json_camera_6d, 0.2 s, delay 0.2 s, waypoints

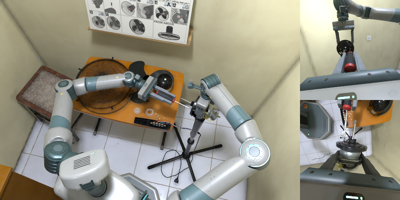R 268 47 1386, 4 44 89, 51 -78 36, 81. L 111 -2 1414, 87 42 -26, -49 76 -43, 30. Base. Camera 2259, -3 -44 -90
{"right": {"position": [0.268, 0.047, 1.386], "rotation": [-0.859, -0.440, 0.261, 0.510, -0.780, 0.362], "gripper": 0.081}, "left": {"position": [0.111, -0.002, 1.414], "rotation": [-0.013, -0.497, -0.868, -0.493, 0.758, -0.427], "gripper": 0.030}, "base": [0.000, 0.000, 0.000]}

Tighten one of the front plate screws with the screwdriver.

{"right": {"position": [0.267, 0.046, 1.386], "rotation": [-0.857, -0.441, 0.269, 0.514, -0.778, 0.361], "gripper": 0.071}, "left": {"position": [0.113, -0.001, 1.413], "rotation": [-0.431, 0.403, -0.807, -0.235, 0.813, 0.532], "gripper": 0.020}, "base": [0.000, 0.000, 0.000]}
